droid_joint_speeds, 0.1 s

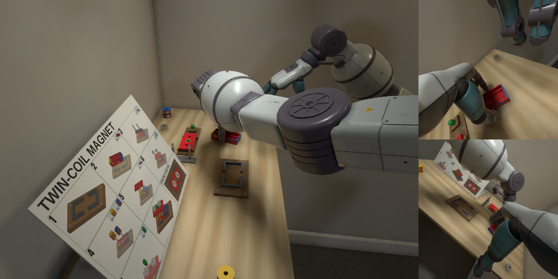R joints 14 40 17 130 53 -90 -1, 514 -384 154, 0 0 -100, 94 33 0, 119, tips 21 -14 152, 30 130 154, 6 130 155. L joints 85 -18 -82 36 97 -57 -56, 702 -408 29, 0 0 -100, 15 99 0, 39, tips 22 -17 153, 22 -98 155, 9 -55 92. Torso joints 525. Base. Camera 523 478 570, 22 -81 -54, -96 -27 0

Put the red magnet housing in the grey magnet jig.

[0.00, 0.00, 0.00, 0.00, 0.00, 0.00, 0.00, 0.00, 0.000, 0.000, 0.000, 0.000, 0.000, 0.000, 0.000, 0.000, 0.000, 0.00, -0.01, 0.00, -0.01, 0.00, 0.00, -0.01, 0.73, 0.000, 0.074, 0.010, -0.010, -0.070, 0.010, 0.000, 0.000, 0.030, 0.000, 0.000, 0.000, 0.00]
